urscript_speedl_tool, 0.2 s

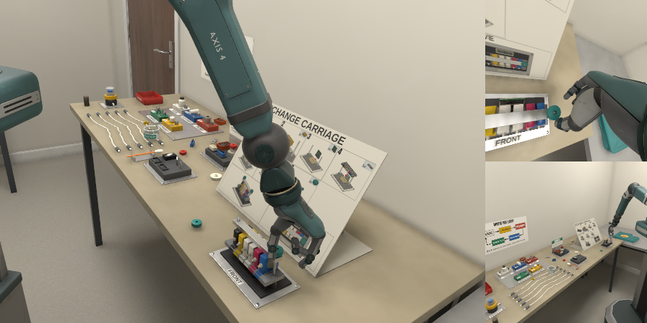R 118 448 552, -22 97 2, 97 23 -10, 29, tips 8 16 124, 15 76 125, 6 44 74. Base. Camera 541, 3 42 91, 100 -7 0

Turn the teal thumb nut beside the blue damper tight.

speedl(in_tool([0.045, -0.022, 0.006, -0.01, 0.00, -0.09]), a=5)
rq_move(178)
set_thumb([0.026, 0.011, 0.006])
set_index([0.000, 0.000, 0.000])
set_middle([0.000, 0.000, 0.000])
set_base([0.000, 0.000, 0.00])
